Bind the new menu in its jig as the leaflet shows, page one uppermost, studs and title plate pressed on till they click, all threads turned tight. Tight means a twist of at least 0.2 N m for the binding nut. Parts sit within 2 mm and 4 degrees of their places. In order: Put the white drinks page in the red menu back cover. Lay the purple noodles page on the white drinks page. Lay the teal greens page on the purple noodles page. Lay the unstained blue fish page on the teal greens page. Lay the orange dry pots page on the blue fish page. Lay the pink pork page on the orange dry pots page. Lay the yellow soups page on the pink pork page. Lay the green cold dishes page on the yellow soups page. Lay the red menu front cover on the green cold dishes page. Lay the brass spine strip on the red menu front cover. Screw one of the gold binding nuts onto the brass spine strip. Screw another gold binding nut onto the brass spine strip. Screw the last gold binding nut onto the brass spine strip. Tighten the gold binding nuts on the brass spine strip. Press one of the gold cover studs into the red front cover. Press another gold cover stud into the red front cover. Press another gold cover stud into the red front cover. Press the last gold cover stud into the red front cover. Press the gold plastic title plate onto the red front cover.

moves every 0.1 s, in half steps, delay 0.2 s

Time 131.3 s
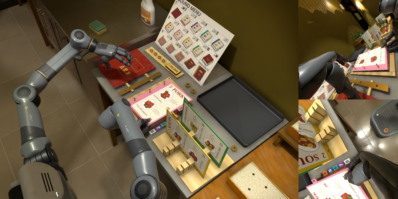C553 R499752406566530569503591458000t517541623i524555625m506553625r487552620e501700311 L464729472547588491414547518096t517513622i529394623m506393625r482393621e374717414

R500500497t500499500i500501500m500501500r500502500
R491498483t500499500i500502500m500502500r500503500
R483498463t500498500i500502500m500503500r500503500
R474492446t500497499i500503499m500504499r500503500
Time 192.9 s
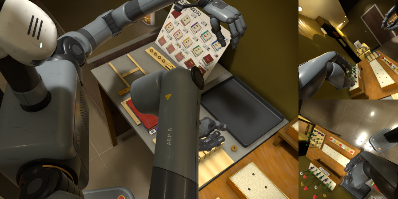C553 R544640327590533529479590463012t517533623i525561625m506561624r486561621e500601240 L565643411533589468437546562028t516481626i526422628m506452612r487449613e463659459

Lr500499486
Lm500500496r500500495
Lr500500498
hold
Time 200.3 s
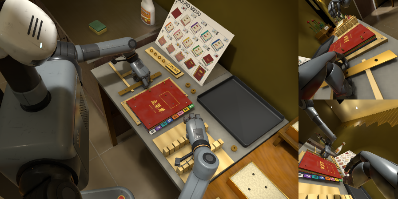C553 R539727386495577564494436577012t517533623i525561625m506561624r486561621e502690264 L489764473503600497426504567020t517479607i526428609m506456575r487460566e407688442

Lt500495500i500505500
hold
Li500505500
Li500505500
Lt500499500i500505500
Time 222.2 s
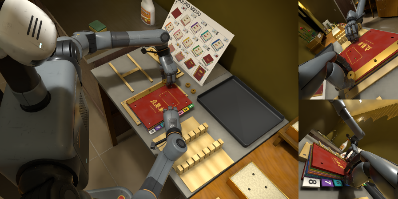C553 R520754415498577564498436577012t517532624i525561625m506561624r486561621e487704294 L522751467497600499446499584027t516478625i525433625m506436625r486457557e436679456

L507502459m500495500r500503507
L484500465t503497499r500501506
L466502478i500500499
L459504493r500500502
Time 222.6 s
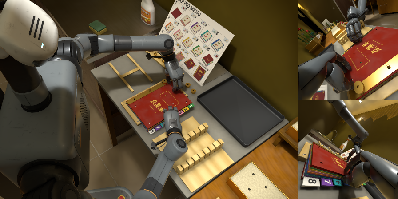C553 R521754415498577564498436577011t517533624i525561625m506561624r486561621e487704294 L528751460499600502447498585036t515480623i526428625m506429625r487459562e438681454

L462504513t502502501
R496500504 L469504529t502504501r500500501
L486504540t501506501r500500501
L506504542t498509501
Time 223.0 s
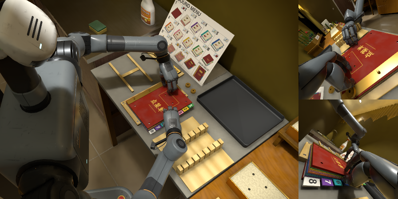C553 R520754415498576564498435576011t517533624i525561625m506561624r486561621e487704294 L521751458499600502447498585028t519473622i526428624m506428625r487460566e431680455

Rt501502499 L524502532t494510501
R499500504t501501499 L537502519t493510501
L542500500t488504500
R500500503t502502500 L537500477t491496500
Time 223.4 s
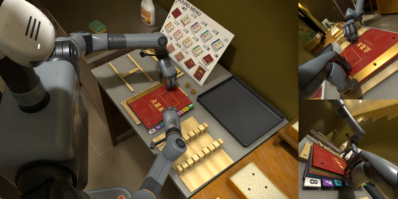C553 R520753415498576564497436576012t517533623i525561625m506561624r486561621e487704294 L521752464498600502446498584040t525485624i526428624m506428625r487460567e433680455

L517500463t494490500
R499500499t502503500 L495500459t499488500
L473502471t502488500
R496500501 L460502489t504492500
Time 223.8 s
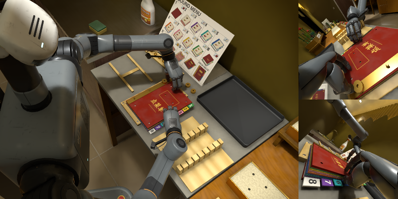C553 R520754415498577564498436576012t517533623i525561625m506561624r486561621e487704294 L527752460499600502446498584042t510486624i526428624m506428625r487460567e437681454

L462500510t504497500
L471502524t504500500
Rt501501500 L488502535t503504500
R499500504 L502504541t501508501
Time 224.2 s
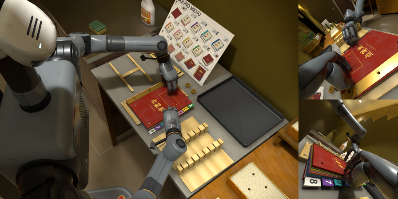C553 R520754415498576565498435576011t517533624i525561625m506561624r486561621e487704294 L521751458499600502447498584027t516471623i526428624m506428625r487460567e431680455

L520504537t497513502
L534504528t492518503
L540504514t490522503
R503504506 L541504501t486524503
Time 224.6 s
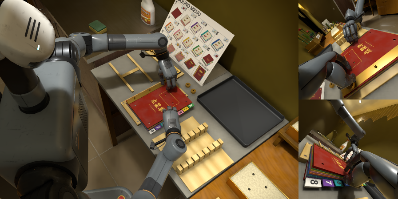C553 R519753415498576565497435576012t517533624i525561625m506561624r486561621e487704294 L521751462498600501446498584021t529465621i526428624m506428625r487460567e432680455

L525508491t483526503
L500510480t485524501e490498502
L476506479t489518500
Rt500501499 L460502489t494511499
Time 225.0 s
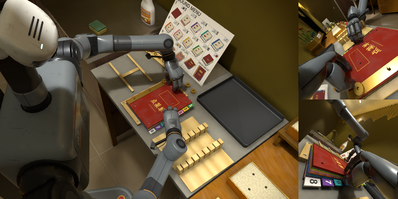C553 R520754415498576565498435576011t518533624i525561625m506561624r486561621e487704294 L528751459499600502446498584036t516480624i526428624m506428625r487460567e437681454

L458502506t501509500
R499500504 L459506524t503509501
Rt499500500 L469508540t505512502
L485510550500496503500t506517502
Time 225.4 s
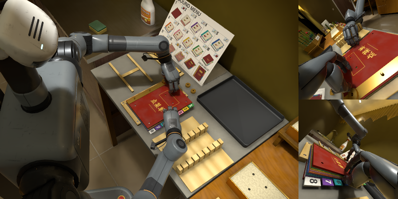C553 R520754415498576565498435576011t518533623i525561625m506561624r486561621e487704294 L523751457500600502447498585032t505477622i526428624m506428625r487460567e432680455

R497500506 L505510547t506524503
L517512539t505531504
Rt500499500 L524512524t503536504
L521514507t499539503
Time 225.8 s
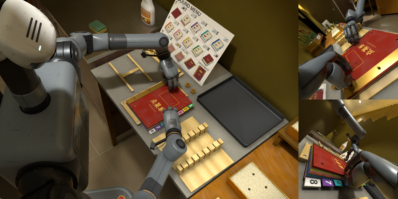C553 R520753415498576565498435576011t517533623i525561625m506561624r486561621e487704294 L522750461500600501447499585018t516463620i526428624m506428625r487460567e433680455

L507514490t496539501
Rt501500501 L490512479t497534499
R497500500 L473510476
L459508485t505518498
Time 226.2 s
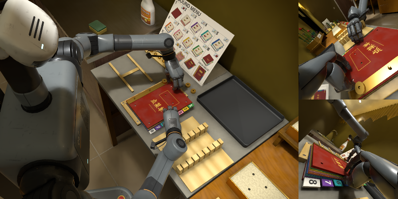C553 R520753415498576565498435576013t516532623i525561625m506561624r486561621e487704294 L528751460499600502446498584041t514486624i526428624m506428625r487460567e437681455

L451508502t510512499
L448508519t514510500
Rt499499500 L456508533t516511501
R493498504 L465510544t517515502
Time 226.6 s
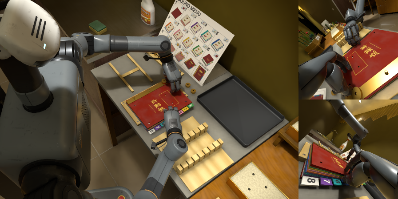C553 R521754415498576565498435576011t518533624i525561625m506561624r486561621e487704293 L525751457501600502448498585040t504485622i526428624m506428625r487460567e433680455

L482510544t517521502
L498510537t517527503
R494500506 L506512520t516530503
R494500506 L508514497t514527501
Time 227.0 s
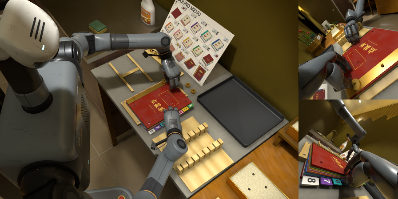C553 R521754415498576565498435576012t517533624i525561625m506561624r486561621e487704294 L525750463501600502448499585025t514470621i526428624m506428625r487460567e434680455

L510506473t509509499
R499500499 L510498462t500497500
Rt503501500 L494500460500500500500t498489501
R499502499t503502500 L481500465t499482501
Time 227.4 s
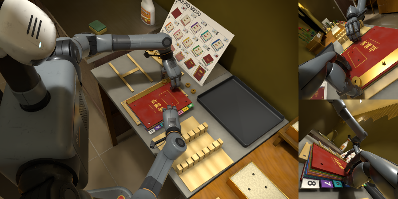C553 R520753416498577564497436577013t515531624i525561625m506561624r486561621e487704294 L525752462499600503446497584058t526503623i526428624m506428625r487460567e437681454

L473498482t499476501
Rt503502500 L475498503t497474500
Rt503502499 L483500523t496480498e490488507
Rt503502499 L495502537500494500500t497488498
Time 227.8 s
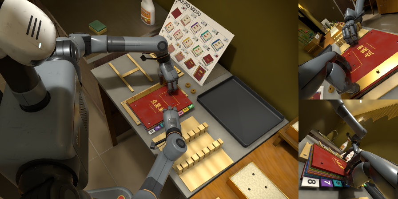C553 R520753415498577564497436576013t516532624i525561625m506561624r486561621e487704293 L521751458499600502446497584043t524487624i526428624m506428625r487460567e431681454

R497500506 L516500544500462500500t496494499
L536500544500428500500t494500500
Rt502502500 L548500534501412499500t493502500
L557498519501410496500t490499500
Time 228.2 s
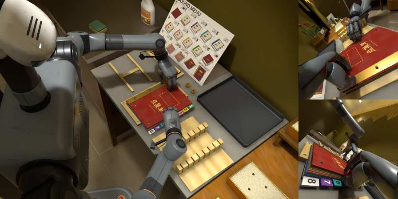C553 R520753415498576564498435576013t517532623i525561625m506561624r486561621e487704294 L521752464497600502431497572028t527472623i526428624m506428625r487460567e429679455

L545500497500410497500t491491498e476532473
Rt503504500 L527500479500410497500t496489498e468556452
L496500473500408497500t501491499e461572431
Rt501503500 L469500480501408499500t504498501e460578413
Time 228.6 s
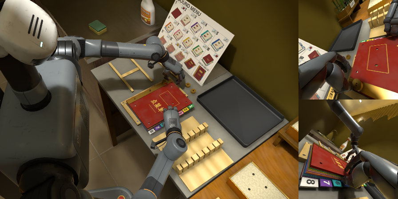C553 R520753415498577564498436577013t518531624i525561625m506561624r486561621e487704293 L530752467497600502401497514033t510477622i526428624m506428625r487460567e424683452

Rt500502500 L446502503501408499500t504503502
R496500504 L438504523501412499500t503506502
R496500504t500502499 L455506520503444500500t500509501
L482504510t498507501
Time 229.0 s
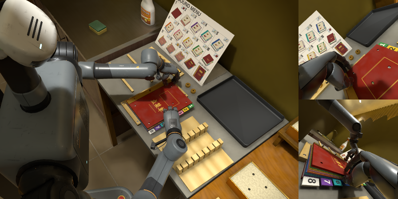C553 R520754415498576564498435576012t518533624i525561625m506561624r486561621e487704294 L524751465498600500414499449026t518470623i526428624m506428625r487460567e417698436

L496502504501496501500
L499502501
R499500501 L501502499
hold
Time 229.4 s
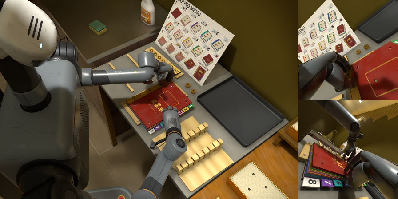C553 R520754415498576564498436576012t516532624i525561625m506561624r486561621e487704294 L520751467498600501424499435033t517478624i526428624m506428625r487460567e415702429

L500502503500506500500t500502500
Rt502503500 L506502520500534500500
L513500535500564500500
Rt503503500 L524500532499576499500
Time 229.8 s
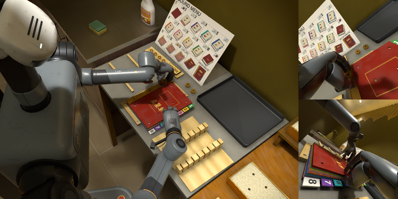C553 R520754415498576564498435576012t516532623i525561625m506561624r486561621e487704294 L520751467498600501421499439035t517479624i526428624m506428625r487460567e415702429

L536500518499574499500t500498499
Rt503503499 L542498502499546499500t501496499
L541496487499516499500t502495499
L527498470t503494500
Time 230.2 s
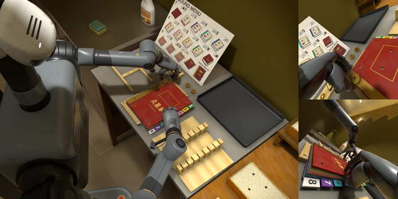C553 R520753415498577564498436576012t516532624i525561625m506561624r486561621e487704294 L524752472497600502402498482038t516483624i526428624m506428625r487460567e417689446

L510498462t503496500
L490500462
L473502473t503502501
L463502492500500500500t501504501
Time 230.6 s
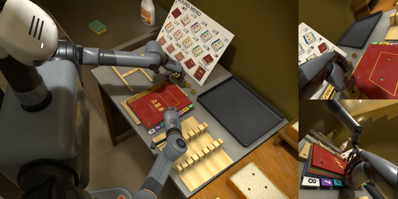C553 R520754415498577564498436577011t517533623i525561625m506561624r486561621e487704294 L531751468498600501401498490030t516475623i526428624m506428625r487460567e422689447

L462502510t500506501
Rt501502500 L473502527t497506501
L486502540t496507501
L503500542t494505500
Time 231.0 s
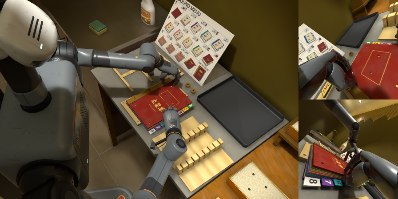C553 R520754415498576565498435576011t517533623i525561625m506561624r486561621e487704294 L525751464498600501401498490030t521474623i526428624m506428625r487460567e415688446

Rt501501500 L523498537
L538500515t494493499
Rt502502499 L541498495t497490499
L531498474t500488499
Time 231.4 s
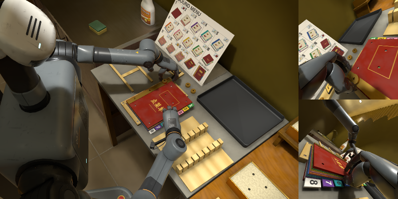C553 R520753415498576564497436576012t516532624i525561625m506561624r486561621e487704294 L525752472498600501401498490044t515488624i526428624m506428625r487460567e417686448

R500500500 L517498460t505489499
L495500459t507493500
L474502472t506499501
R497500503 L463500492t504502501
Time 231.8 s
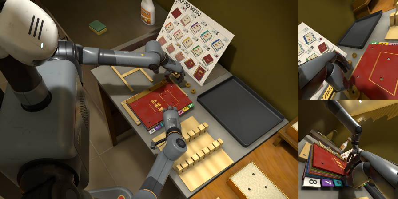C553 R520754415498576564498436576012t517533623i525561625m506561624r486561621e487704294 L531752466498600501400498490030t513474622i526428624m506428625r487460567e421688447

L463500509t502504501
L473500527t500506501
Rt501501500 L486502540t497508501
Rt500501500 L503502545t493508501
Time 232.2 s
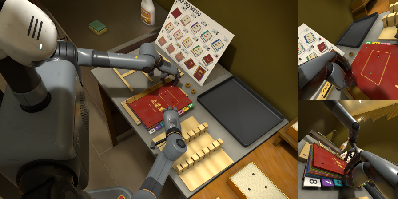C553 R520754415498576565498435576011t518533623i525561625m506561624r486561621e487704294 L524751465498600501401499490027t522472623i526428624m506428625r487460567e415688446

R499502504 L519500544t492507501
L534500528t490497499
Rt501501500 L544500501t491489499
R501502501 L538498476t495487498
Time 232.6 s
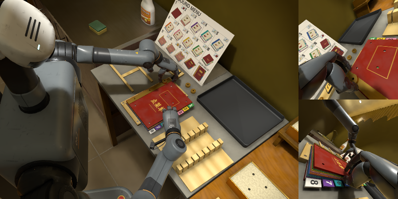C553 R519753415498576565498435576012t517533623i525561625m506561624r486561621e487704294 L524752470497600501401498489045t521490625i526428624m506428625r487460567e417686448

L522496460t501485499
R500500500t501503500 L500498458t507488499
L477502466
L465500490t506501501
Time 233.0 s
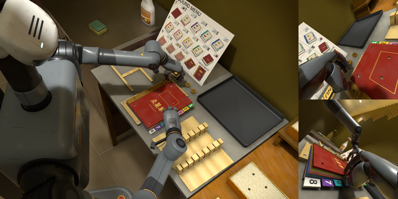C553 R520754415498577564498436576012t517532623i525561625m506561624r486561621e487704294 L530751467498600501400498490030t510474622i526428624m506428625r487460567e421688448

R497500503 L463500512t504504501
Rt500501500 L472502529t502507502
L486502540t498511502
R499500504 L500502545t494513502
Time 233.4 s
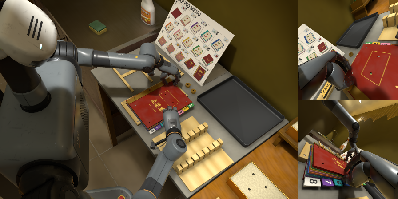C553 R520753415498576565498435576011t517533624i525561625m506561624r486561621e487704294 L525751464499600501401499490023t520468621i526428624m506428625r487460567e416688446

Rt500499500 L515504545t492514502
R499502507 L524504535t487513502
L528504522t482509501
L521506504t479504501
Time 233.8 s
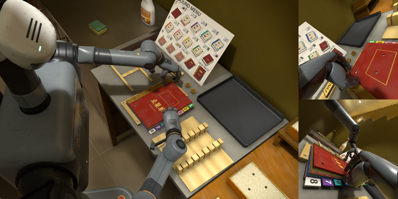C553 R520753414498576565498435576011t517533624i525561625m506561624r486561621e487704294 L527751468498600500401498489034t533479623i526428624m506428625r487460567e417686448

L510506490503502500500t478499500
L493504485t479495499
L479504487t483494498
R500502503t500501500 L470504499t484495497
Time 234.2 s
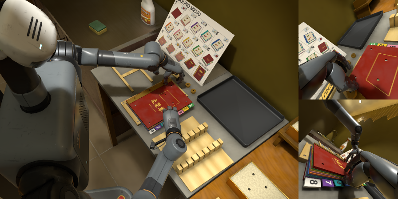C553 R520753415498576565498435576012t517532624i525561625m506561624r486561621e487704294 L530751465498600501401498488042t522486625i526428624m506428625r487460567e421689447

L465502516t487498498
Rt500501499 L472500534t489502499
R499500504 L485500550503500500500
L506500557503490500500t489501499
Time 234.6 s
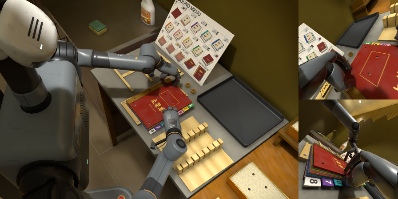C553 R520753415498576565498435576012t517533624i525561625m506561624r486561621e487704294 L524751463498600500401498488030t515475623i526428624m506428625r487460567e415688446

L529500542500478500500t497496499
Rt501501500 L536500518500470500500t509499501
Rt501502500 L535498495500468500500t511499501
R499500499 L524498481500468500500t509499501
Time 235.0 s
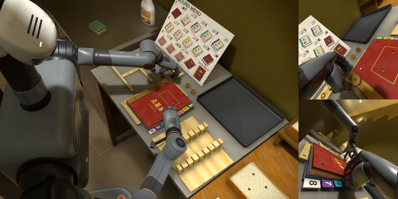C553 R520753416498577564497436577013t516531623i525561625m506561624r486561621e487704294 L526752473498600501403498477035t505479622i526428624m506428625r487460567e417688446

L510502470500468500500t508500501
Rt500502500 L488504466501468501500t506503501
L469504466501468501500t505505501
R499500501 L450502488501468499500
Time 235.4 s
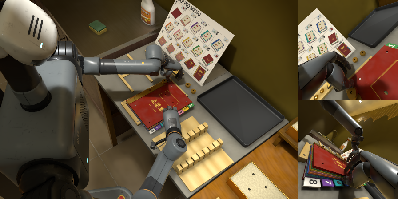C553 R520754415498576564498436576012t517532623i525561625m506561624r486561621e487704294 L530751469498600501411498454030t516475623i526428624m506428625r487460567e422696440

L445502505500470500500t499502500
Rt501501501 L463504509500482500500t498500500
L487502504500494500500t498499500
Lt498499500
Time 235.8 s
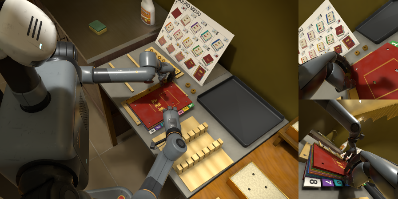C553 R520754415498576565498435576012t516533624i525561625m506561624r486561621e487704294 L520751467498600501423499436035t519479624i526428624m506428625r487460567e416700431

hold
Rt501501499
hold
L501502504500506500500
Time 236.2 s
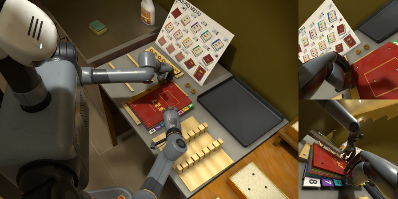C553 R520753415498576565498435576011t517533624i525561625m506561624r486561621e487704294 L520751467498600501424499435034t517479624i526428624m506428625r487460567e415701430

L506500520500534500500t499500499
R499500501 L513500535500564500500
L526498531500578500500
L538498518499574499500m500499500
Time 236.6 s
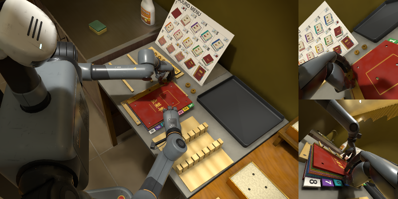C553 R520753415498576565498435576012t517533624i525561625m506561624r486561621e487704294 L521751469497600501414498449035t516480624i526428624m506429625r487460567e414698434

L544498501500546497500t501495500
Rt501502499 L541496487500516497500t502494500
L525498471t503496500
L511498463
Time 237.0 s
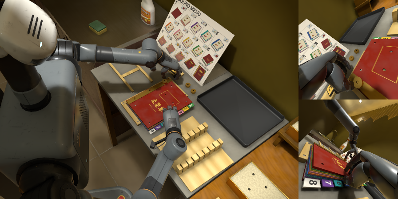C553 R520753416498577564498436576012t517532624i525561625m506561624r486561621e487704294 L528752472498600502401498490035t515480623i526428624m506428625r487460567e419686449

L490500465500500500500
L474502475t502502501
L466502492t500503501
Rt501502500 L463502509t499506501
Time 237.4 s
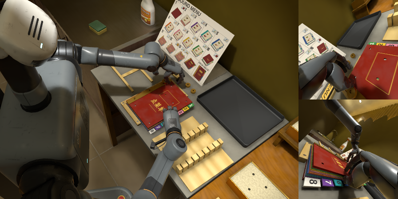C553 R520754415498576564498435576012t517532623i525561625m506561624r486561621e487704294 L529751465498600502400498490029t518474623i526428624m506428625r487460567e420688448

L472500526t497507501
L486500540500498500500t495508501
R499500504 L502500549500486500500t492507500
L520500548500474500500
